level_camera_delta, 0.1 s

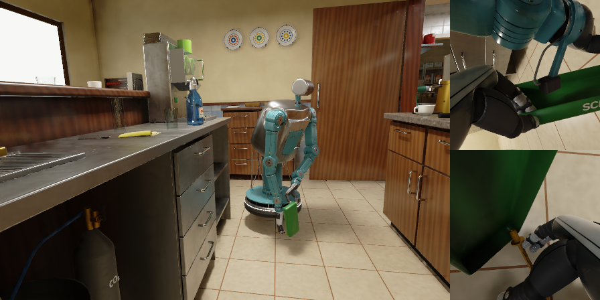R 420 913 1784, 59 75 30, -56 65 -52, 76, tips 15 3 126, 21 92 126, 4 95 125. L 451 701 1695, 24 73 -64, 96 -9 26, 0, tips 16 -39 124, 21 -52 125, 5 -53 125. Base. Camera 1026, -1 18 98, 100 4 0

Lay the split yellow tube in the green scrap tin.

R499500499498499500499t500500500i500499500m500499500 L500497500500500500500t502486495i499509496m500508496 B500500500
